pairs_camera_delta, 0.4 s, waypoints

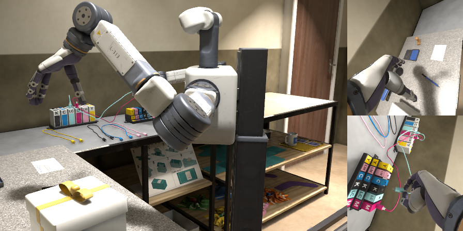R -195 -119 1904, -10 29 95, -99 3 -11, 0, tips 17 36 106, 20 53 108, 7 45 63, -10 43 57, -22 41 52. L -290 -39 829, 0 98 22, 99 2 -11, 96, tips 15 12 123, 21 -106 124, 4 -106 125, -13 -107 122, -28 -104 102. Base. Camera 458, 0 -98 -22

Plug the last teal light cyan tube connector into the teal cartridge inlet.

R: position x=+23 y=+2 z=+60 rotation rx=+16.9 ry=+3.8 rz=+2.3 thumb thumb_x=+2 thumb_y=+5 thumb_z=-2 index index_x=+0 index_y=-5 index_z=-3 middle middle_x=+0 middle_y=+0 middle_z=-1 ring ring_x=+0 ring_y=+0 ring_z=+0 little little_x=+0 little_y=+0 little_z=+0 | L: position x=+0 y=+0 z=+0 | base forward=+0 left=+0 turn_left=+0.0
